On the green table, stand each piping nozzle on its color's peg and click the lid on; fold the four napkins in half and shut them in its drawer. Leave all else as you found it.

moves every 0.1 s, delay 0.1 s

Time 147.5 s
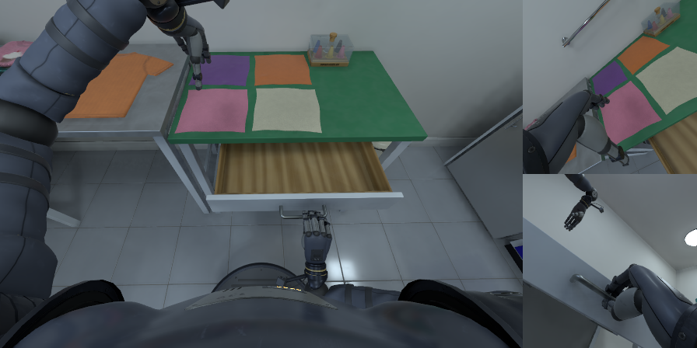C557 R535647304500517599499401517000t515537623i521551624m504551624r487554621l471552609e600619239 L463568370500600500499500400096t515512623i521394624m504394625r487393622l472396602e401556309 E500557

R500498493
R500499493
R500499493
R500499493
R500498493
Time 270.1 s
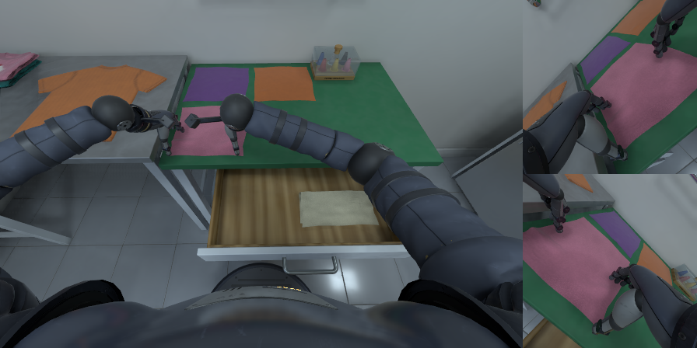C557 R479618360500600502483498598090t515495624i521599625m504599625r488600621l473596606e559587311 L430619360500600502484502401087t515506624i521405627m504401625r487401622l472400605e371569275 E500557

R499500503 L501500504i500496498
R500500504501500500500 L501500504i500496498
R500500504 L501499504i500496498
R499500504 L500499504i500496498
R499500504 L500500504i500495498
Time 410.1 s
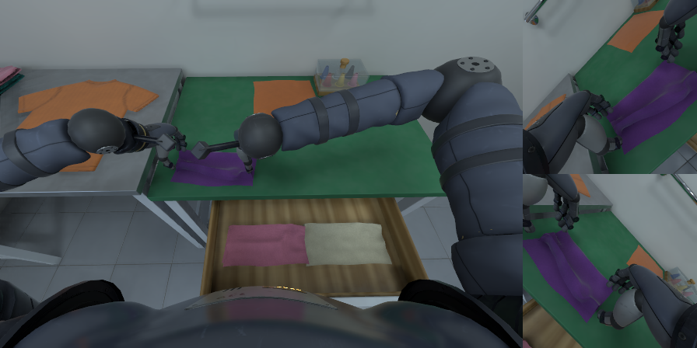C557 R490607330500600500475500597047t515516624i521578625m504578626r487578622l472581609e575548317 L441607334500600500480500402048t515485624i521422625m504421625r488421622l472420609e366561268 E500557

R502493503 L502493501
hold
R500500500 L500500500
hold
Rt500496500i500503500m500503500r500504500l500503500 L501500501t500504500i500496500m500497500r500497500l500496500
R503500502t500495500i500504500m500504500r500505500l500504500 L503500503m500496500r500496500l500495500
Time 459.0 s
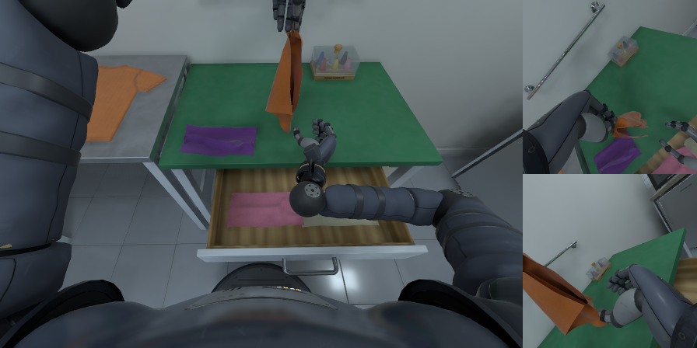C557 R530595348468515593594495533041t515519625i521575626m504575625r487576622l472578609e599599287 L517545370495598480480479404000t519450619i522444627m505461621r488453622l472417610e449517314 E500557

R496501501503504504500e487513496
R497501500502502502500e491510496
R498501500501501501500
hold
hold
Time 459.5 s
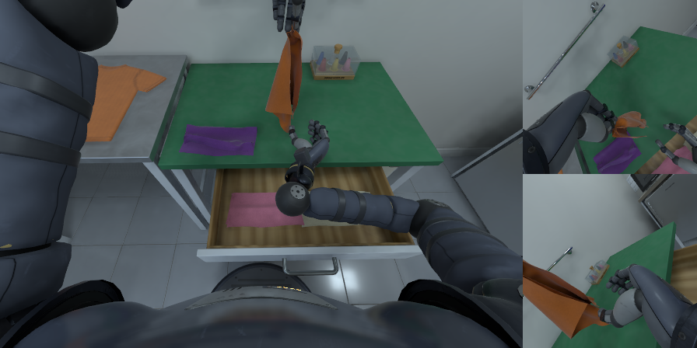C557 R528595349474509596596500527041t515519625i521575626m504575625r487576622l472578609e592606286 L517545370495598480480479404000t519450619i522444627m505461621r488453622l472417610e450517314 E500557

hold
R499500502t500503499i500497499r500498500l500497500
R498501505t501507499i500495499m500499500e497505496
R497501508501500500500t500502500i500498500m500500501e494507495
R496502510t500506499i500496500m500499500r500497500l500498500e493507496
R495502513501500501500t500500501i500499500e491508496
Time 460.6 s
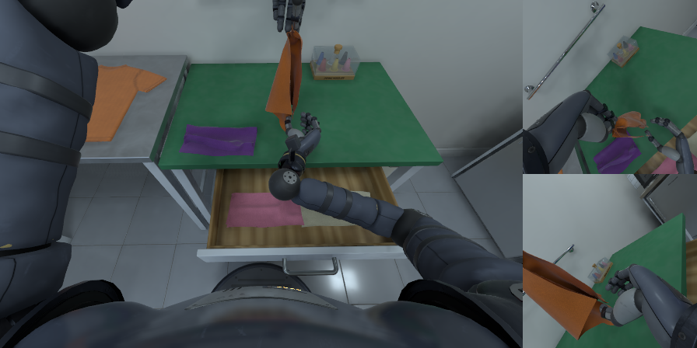C557 R524597360473507596596500527032t515524624i521570625m504571625r487572622l472574609e584613282 L517545370495598480479479404000t519450619i522444627m505461621r488453622l472417610e449517314 E500557

R497500508e493505498
R498500505e495504497
Re497503498
R500500500
hold
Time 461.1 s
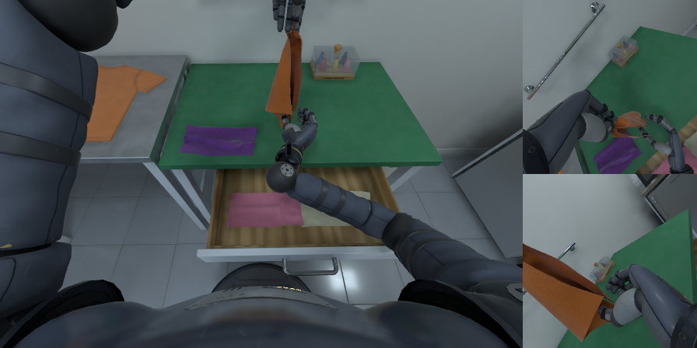C557 R524596363473507596596500527033t515523624i521571625m504571625r487572622l472574609e581615281 L517545370495598480480479404000t519450619i522444627m505461621r488453622l472417610e450517314 E500557

hold
R500499501t500504500i500496500m500496500r500494500l500494500e498502498
R499499502e496504496
R499500502i500496500m500496500r500494499l501495500e495505495
Rt500503500i500496500m500496500r500494499l501495500e495505495
R500500501t500503500i500496500m500496500r500494500l500495500
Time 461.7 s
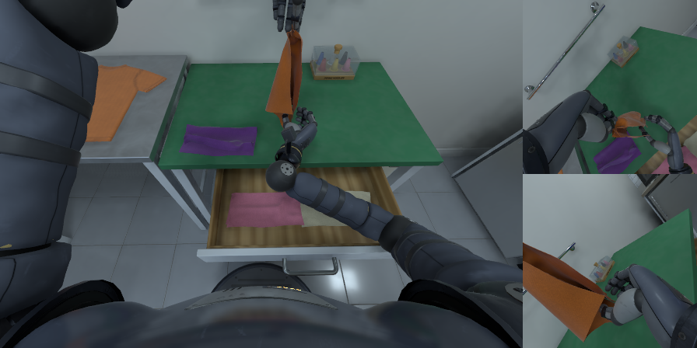C557 R523596364473507596596500527025t515527624i521567625m504567625r487565622l472568609e579617279 L517545370495598480479479404000t519450619i522444627m505461621r488453622l472417610e450517314 E500557

Ri500496500m500496500l500495500
Rt500503500i500496500m500496500r500495500l500495500
Rt500503500i500496500m500496500r500495500l500495500
Rt500503500i500495500m500496500r500495500l500495500
Rt500504500i500495500m500496500r500495500l500495500
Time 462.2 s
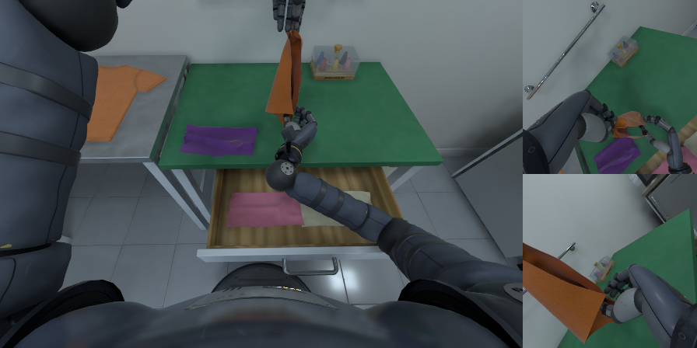C557 R523596364474507596596500527015t515531624i521561625m504561625r487558622l472561609e579617279 L517545370495598480480479404000t519450619i522444627m505461621r488453622l472417610e449517314 E500557

Ri500495500m500496500r500494500l500495500
Rt499504500i500495500m500495500r500494500l500495500
Rt499504500i500495500m500495500r500494500l500495500
Rt500504500i500495500m500495500l500495500
Rt500504500i500494499m500495500
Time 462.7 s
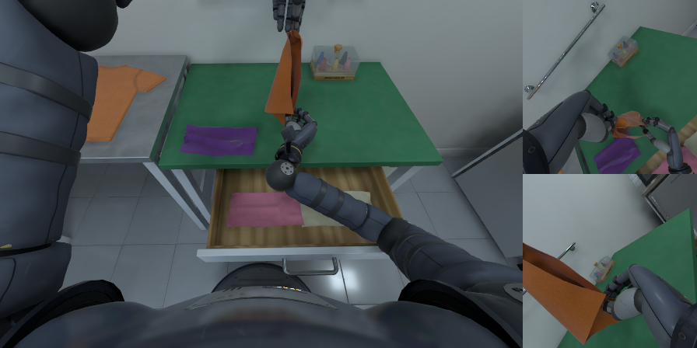C557 R523596364473507596596500527002t515536624i521553626m504553625r487548622l472552609e579617279 L517545370495598480480479404000t519450619i522444627m505461621r488453622l472417610e449517314 E500557

Rt500504500i500494498m500495500
Rt500505500m500495500l501499500
Rt500503499i500498499m500499499
Rt502519493i499490496m500495497
Rt504533484i498481492m501491494
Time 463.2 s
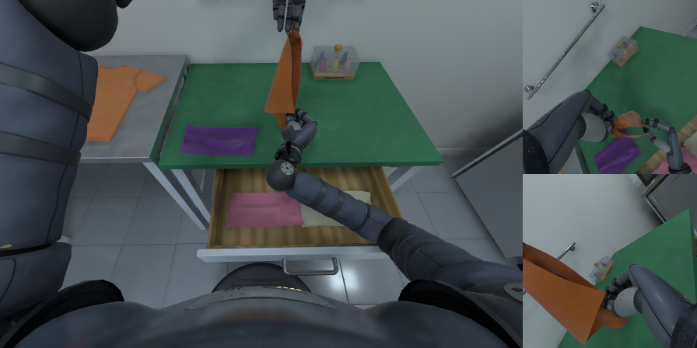C557 R523596364473507596596500527000t515537625i521551625m504549626r487547622l472549609e579617279 L517545370495598480480479404000t519450619i522444627m505461621r488453622l472417610e449517314 E500557

Rt506542476i497475488m501488493
hold
hold
hold
hold
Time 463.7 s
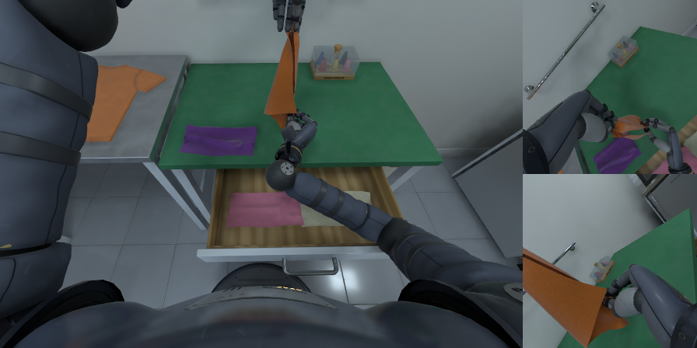C557 R523596364474507596596500527000t513540624i521549625m507549625r487547622l473549609e579617279 L517545370495598480480479404000t519450619i522444627m505461621r488453622l472417610e449517314 E500557

hold
hold
hold
hold
hold
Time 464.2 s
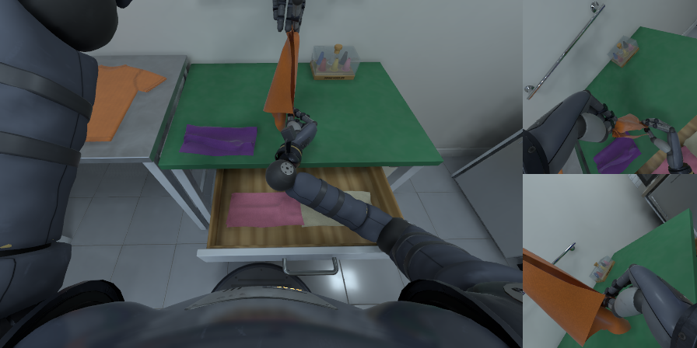C557 R523596364474507596596500527000t513541624i521549625m507549625r487547622l473549609e579617279 L517545370495598480480479404000t519450619i522444627m505461621r488453622l472417610e449517314 E500557

hold
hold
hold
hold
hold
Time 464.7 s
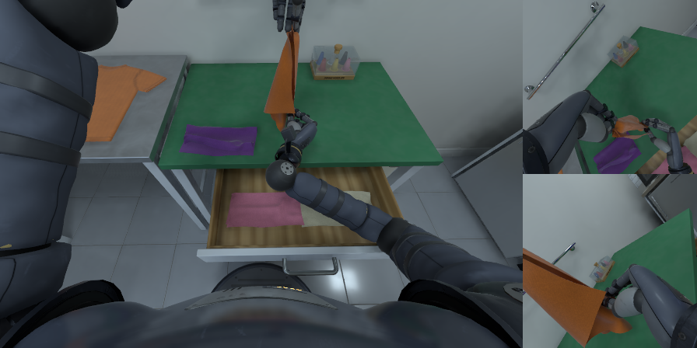C557 R523596364474507596596500527000t513541624i521549625m507549625r487547622l473549609e579617279 L517545370495598480480479404000t519450619i522444627m505461621r488453622l472417610e449517314 E500557

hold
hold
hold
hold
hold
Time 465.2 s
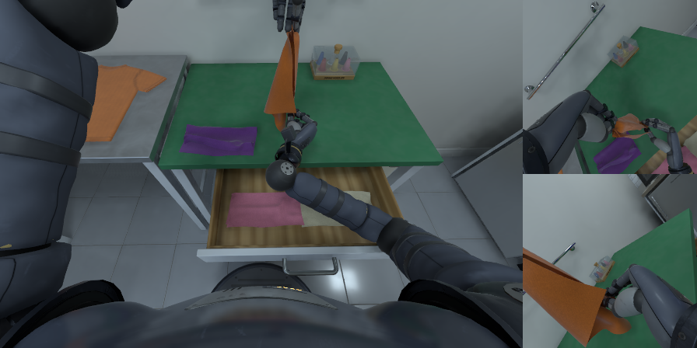C557 R523596364474507596596500527000t513541624i521549625m507549625r487547622l473549609e579617279 L517545370495598480480479404000t519450619i522444627m505461621r488453622l472417610e449517314 E500557

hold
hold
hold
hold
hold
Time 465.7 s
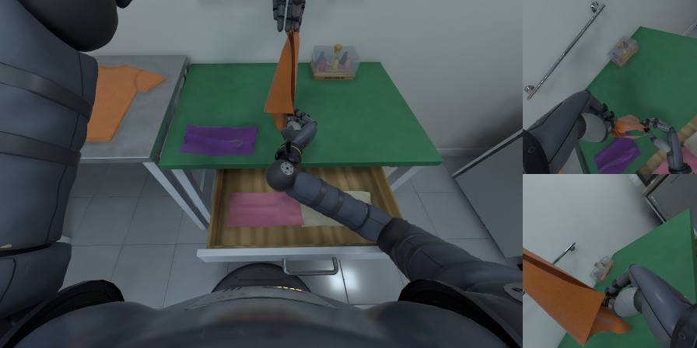C557 R523596364474507596596500527000t513541624i521549625m507549625r487547622l473549609e579617279 L517545370495598480480479404000t519450619i522444627m505461621r488453622l472417610e449517314 E500557

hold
R502499499500499499500 L500500499
R506498499499498498500 L500501499
R510497499498497497500 L500501498
R512495499497496496500 L500501498
R515494498496496495500 L499502497
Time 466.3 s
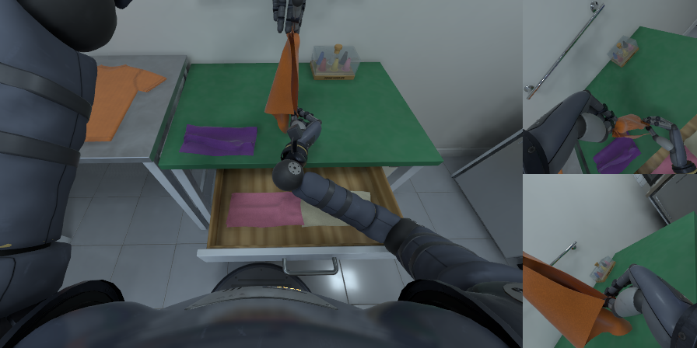C557 R527595364470511595595497531000t513541624i521549625m507549625r487547622l473549609e585615278 L517545369495598480479480404000t519450619i522444627m505461621r488453622l472417610e449517314 E500557

R518493498496495494500 L499503496
R520492498496493493500 L499503496
R521490497495493493500e535481495 L499503495
R519490497494492492500 L499503495
R515491498494491490500 L498503495501500499500
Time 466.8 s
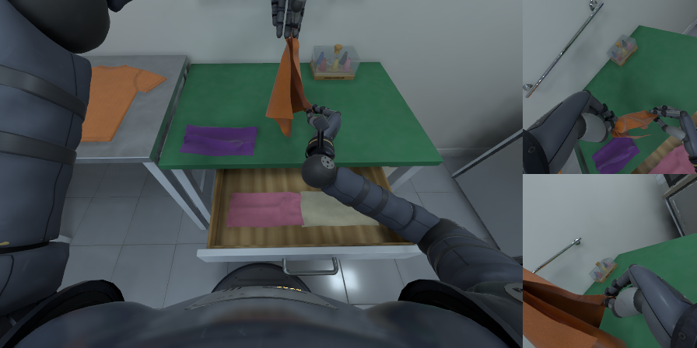C557 R536592362462522590590489541000t513541624i521549625m507549625r487547622l473549609e598609276 L516547367495598480480480404000t519450619i522444627m505461621r488453622l472417610e446518314 E500557

R514491499494491490500 L499503495
R514490498493491490500 L499502495
R515490498493490490500 L499502495
R514489498493490490500 L498503495
R513489497493491490500 L498503495
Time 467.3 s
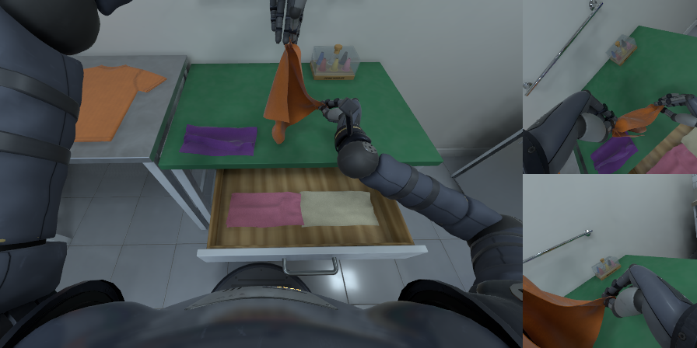C557 R544588361453541578578480559000t513541623i521549625m507549625r487547622l473549609e614596273 L516548364496598481479481404000t519450619i522444627m505461621r488453622l472417610e443519315 E500557

R512488497493491491500 L498503495501500500500
R512488498493490490500e521467494 L499503495
R511487498493490490500e519467494 L499503495
R510488499493490490500 L499503496
R509489499493491490500 L498503496
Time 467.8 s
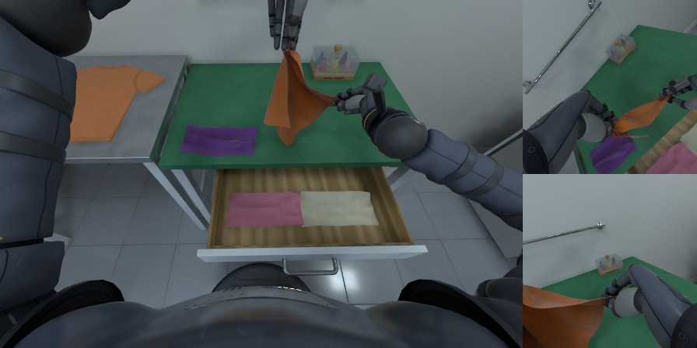C557 R551581359449562560560475576000t513542623i521549625m507550625r487547622l473549609e626577269 L515551362496598482479482404000t519450619i522444627m505461621r488453622l472417610e440519315 E500557

R508488499493491490500 L498503496501500500500
R508487498493490491500 L499503496
R508487498493490491500 L499503495
R508488498493491490500 L499503495
R506488499493491490500 L499504496
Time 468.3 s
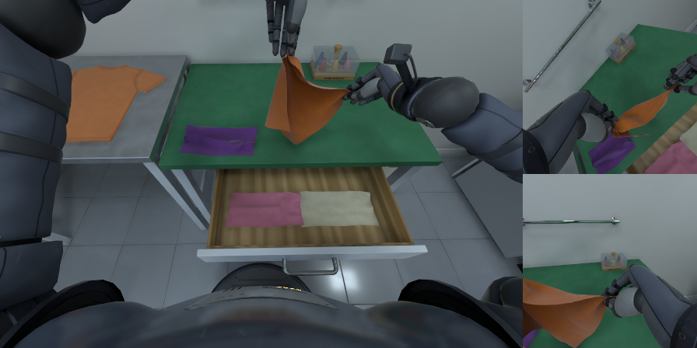C557 R555575357453578542541477588000t513542623i521549625m507550625r487547622l473549609e630566268 L514552359496598483479483404000t519450619i522444627m505461621r488453622l472417610e437520315 E500557

R505488499494490490500t508537478 L499505496501500500500
R505488499494490490500 L499505495
R505489498493491490500 L498506495
R503489498493491490500 L499507496
R502489498493490490500 L499507496
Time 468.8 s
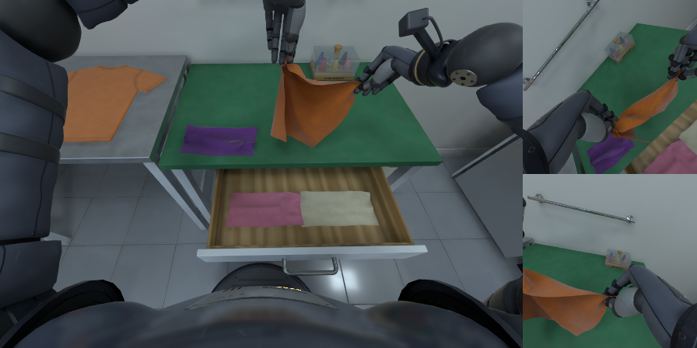C557 R558570356462589526522482596000t513542623i521549625m507550626r487547622l473549609e630562271 L514555357496599484480484403000t519450619i522444627m505461621r488453622l472417610e435521315 E500557

R502489498493490490500 L499508495
R501489497493491490500 L499509495501500499500
R500489497493491490500 L499509495
R499490498493490490500 L499509495
R499490498494490490500 L499511495e497501500
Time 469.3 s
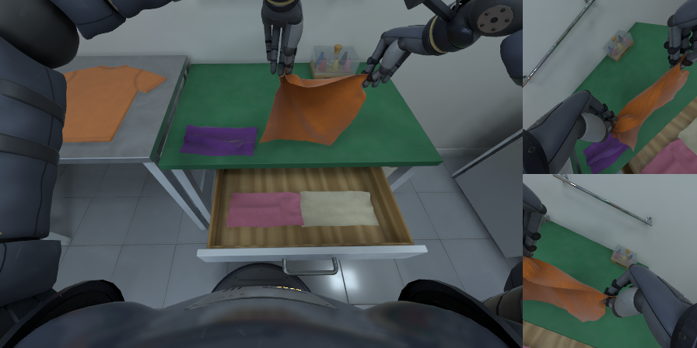C557 R559564354476597507502493600000t513543623i521548625m507551626r487547622l473549609e626557279 L513560355497599485479485403000t519450619i522444627m505461621r488453622l472417610e433523316 E500557

R499490497494491491500 L500511495
R498491497494492491500 L500510496501500500500
R498492498494492491500m498486493 L499510496
R499493498494493492500 L499509496
R499494498495494493500 L499507497
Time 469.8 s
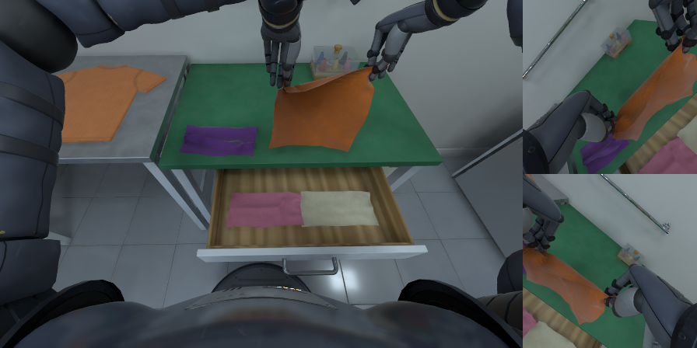C557 R559560352493600493485506599000t512543623i521549625m506551626r487547622l473549609e621553288 L513566352497599486479486403000t519450619i522444627m505461621r488453622l472417610e431525316 E500557

R499495498497494495500 L499505497
R499496499498495496500 L500505498
R499497499498497497500 L500504498
R499498499498499498500 L500502499501500500500
hold
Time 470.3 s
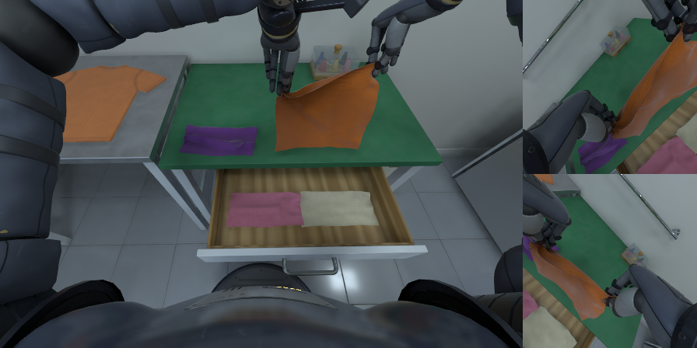C557 R559558351502599487478513597000t512544623i521549625m506551626r487547622l473549609e617550292 L513568351497599486479486403000t519450619i522444627m505461621r488453622l472417610e430526316 E500557

R500499500500499499500 L500500499
hold
R500500500500500500500
R500500500
hold
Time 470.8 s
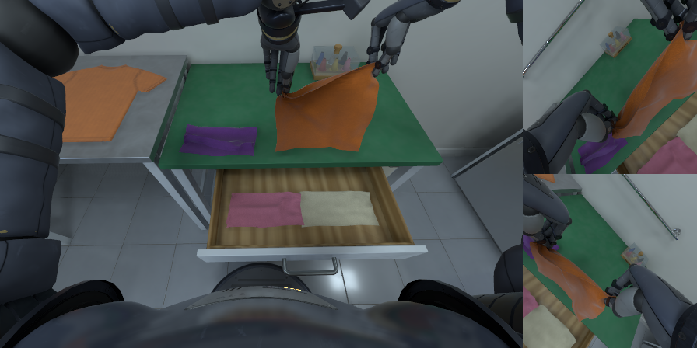C557 R559557351503599486478514596000t512544623i521549625m506551626r487547622l473549609e617549292 L513569351497599487479486403000t519450619i522444627m505461621r488453622l472417610e430526316 E500557

hold
hold
hold
hold
hold
hold
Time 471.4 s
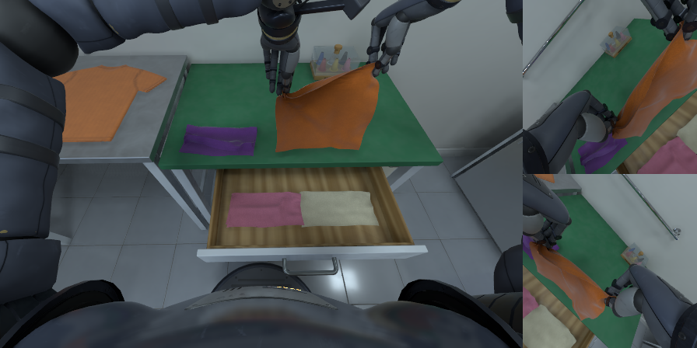C557 R559557351503599486478514596000t512544623i521549625m506551626r487547622l473549609e617549292 L513569351497599487479486403000t519450619i522444627m505461621r488453622l472417610e430526316 E500557

hold
hold
R500502501 L499501500
R500504503 L499502502499500500500
R500506505 L499504504
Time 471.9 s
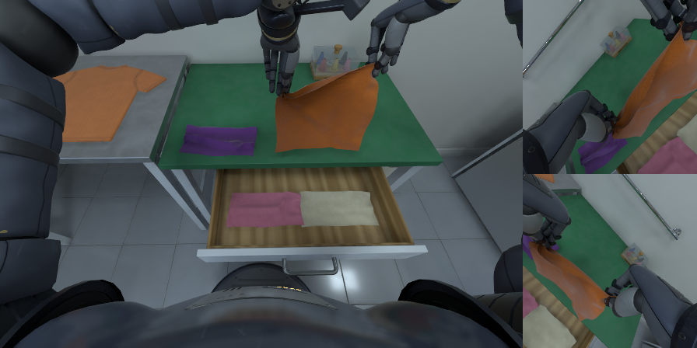C557 R559558351503599486478514596000t512544623i521549625m506551626r487547622l473549609e617549292 L513569351497599487479486403000t519450619i522444627m505461621r488453622l472417610e430526316 E500557

R499509507499500500500 L499505505
R499511508 L498507506499500500500
R499513509499500499500 L497508507
R499514511499500499500 L498509507499500501500
R499515512499500500500e498503502 L498510508499500501500
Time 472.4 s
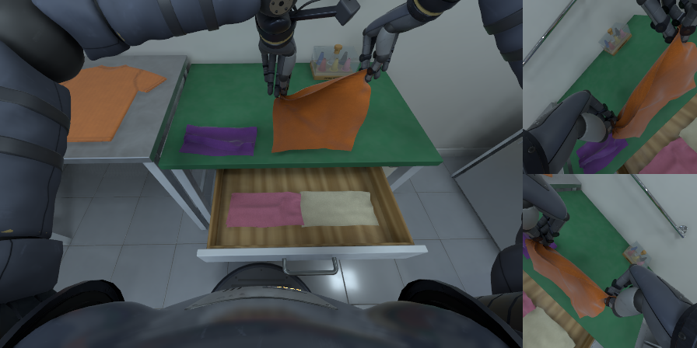C557 R559564356504599485478516596000t512544623i521549625m506551626r487547622l473549609e616551294 L512572354497599485479484403000t519450619i522444627m505461621r488453622l472417610e430529317 E500557

R499516511499500500500 L498511510499500500500
R500516511499500499500 L498512510499500500500
R499515512499500499500 L498513510499500500500
R499515512499500500500 L499514511499500500500
R500515511499500500500 L499514512499500500500
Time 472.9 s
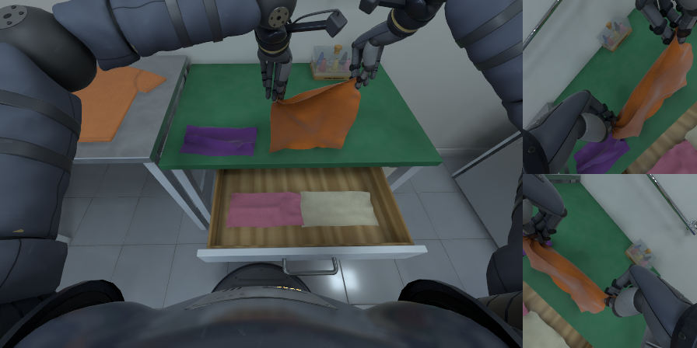C557 R559574363504598482478519596000t512544623i521549625m506551626r487547622l473549609e613555296 L511580360496598482479482404000t519450619i522444627m505461621r488453622l472417610e431534318 E500557

R500515511499500500500 L500515512499500500500
R500514512499500499500 L500515512499500500500
R499514512499500499500 L500515512499500501500
R499515512 L499515512
R500515512 L500515513e505505501
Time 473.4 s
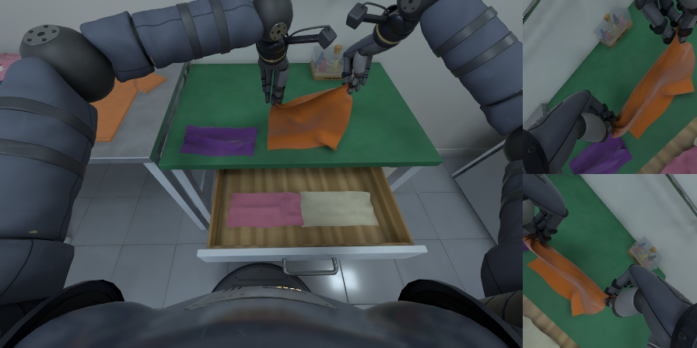C557 R559582369505598480478521595000t512544623i521549625m506551626r487547622l473549609e610558299 L511588367495598480479479404000t519450619i522444627m505461621r488453622l472417610e434539320 E500557

R500514511 L500515513
R500513511 L500514513
R500514512 L499514513
R500514512 L499514513
R500514511 L499515513
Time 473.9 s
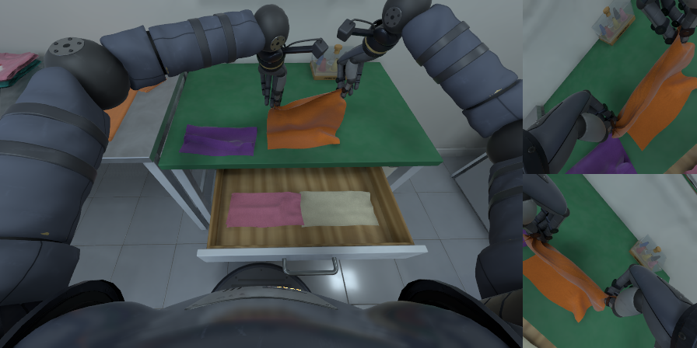C557 R559589376505598480478521595000t512544623i521549625m506551626r487547622l473549609e607561301 L511596374495598480479479404000t519450619i522444627m505461621r488453622l472417610e437543320 E500557

R499514511501500501500 L500514512501500499500
R500515510502500501500 L500514511502500499500
R500514510503500500500 L499515511503499499500
R500513509503500500500 L500514510503500499500
R500512507503500501500 L500512509503500500500
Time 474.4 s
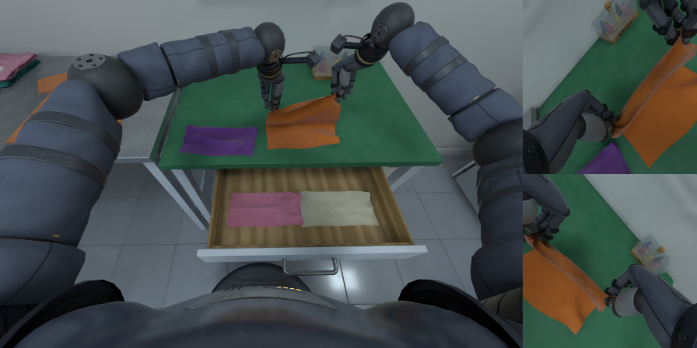C557 R559597382504598483478518596000t512544623i521549625m506551626r487547622l473549609e605564302 L511605381497598483479483404000t519450619i522444627m505461621r488453622l472417610e439548321 E500557

R500510505503500501500 L500510508503500500500
R500507505 L500508506
R500505504501500500500 L499506504501500500500
R499504502501500500500e501498500 L499504503
L500502501501500499500
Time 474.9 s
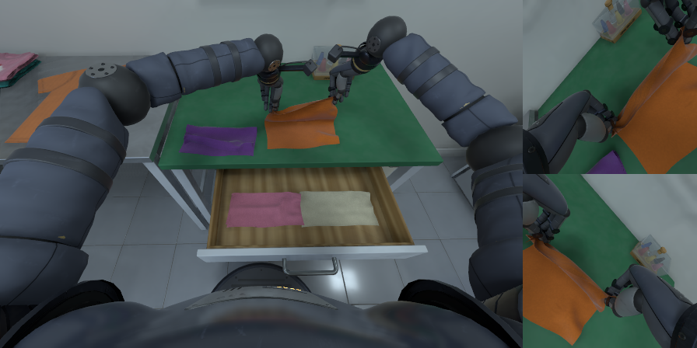C557 R559601384503599486478515596000t512544623i521549625m506551626r487547622l473549609e604566301 L511609384497599486479485403000t519450619i522444627m505461621r488453622l472417610e441551321 E500557

R500500500
hold
hold
hold
R500500502502500500500 L500500500502500500500
R500501503504500501500 L500501500504500500500
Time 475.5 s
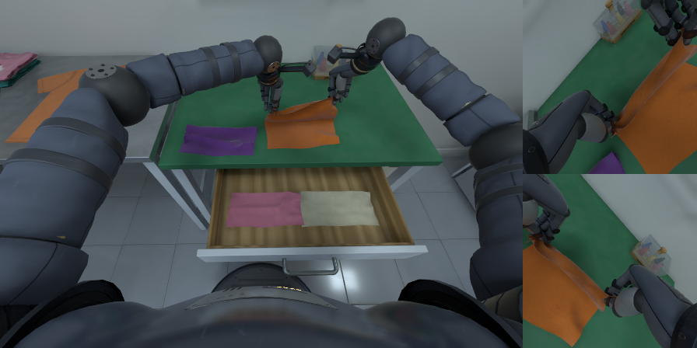C557 R558602385503599487478514597000t512544623i521549625m506551626r487547622l473549609e605566301 L511609384498599487479487403000t519450619i522444627m505461621r488453622l472417610e440551321 E500557

R500503503507500502500 L500502499506500499500e492496500
R501504501509500502500 L499503498508500498500
R501504494509500502500 L499503494510500498500
R501503488510500502500 L500504489510500498500
R501503484509500502500 L500503488508500498500
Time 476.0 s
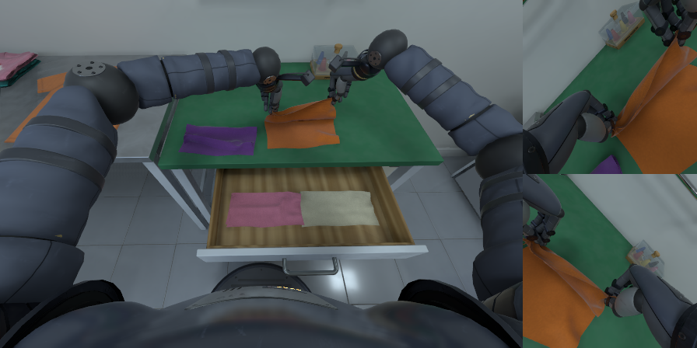C557 R559603385500600501478499597000t512544623i521549625m506550626r487547622l473549609e611569295 L511610383500600502479502402000t519450619i522444627m505461621r488453622l472417610e433550320 E500557

R500505483507500502500 L499504488507500498500
R500506485506500502500 L500505489506500499500
R500507486506500502500 L500505489505500499500
R501509486505500501500 L500505489505500499500
R501510486504500501500 L500506490505500499500
